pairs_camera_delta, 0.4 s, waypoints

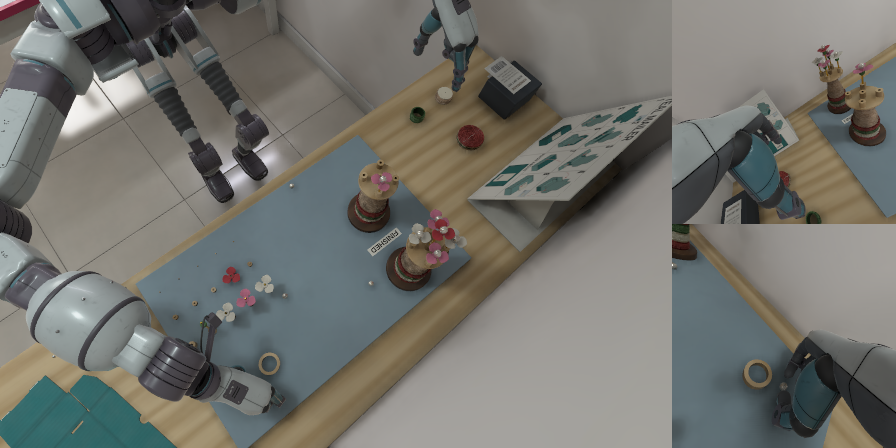R -175 361 853, -4 35 94, 87 47 -14, 13, tips 24 35 133, 26 82 135, 9 54 93. L 222 -343 833, -4 34 94, -62 -75 25, 68, tips 22 2 154, 21 -118 155, 9 -54 92. Base. Camera 949, 4 -34 -94

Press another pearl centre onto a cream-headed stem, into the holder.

R: position x=+0 y=+4 z=+8 rotation rx=+0.3 ry=-0.1 rz=+0.2 grip=+1 thumb thumb_x=+0 thumb_y=+0 thumb_z=+0 index index_x=+0 index_y=+0 index_z=+0 middle middle_x=+0 middle_y=+0 middle_z=+0 | L: position x=+0 y=+1 z=+1 rotation rx=+0.1 ry=-0.3 rz=+0.3 grip=-1 thumb thumb_x=+0 thumb_y=+0 thumb_z=+0 index index_x=+0 index_y=+0 index_z=+0 middle middle_x=+0 middle_y=+0 middle_z=+0 | base forward=+0 left=+0 turn_left=+0.0
